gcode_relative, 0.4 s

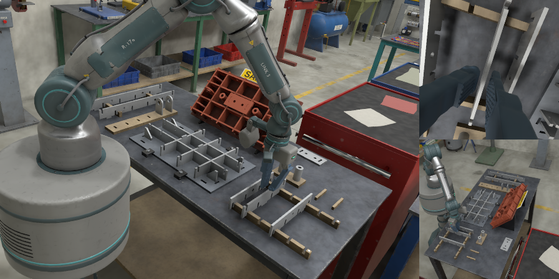R 341 -458 73, 0 0 -100, 25 97 0, 15. Base. Camera -545 -656 692, 80 36 -49, 47 -88 12

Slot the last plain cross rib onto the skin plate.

G91 G1 X-0.3 Y1.0 Z-2.8 A0.0 B0.0 C0.0 S14.5
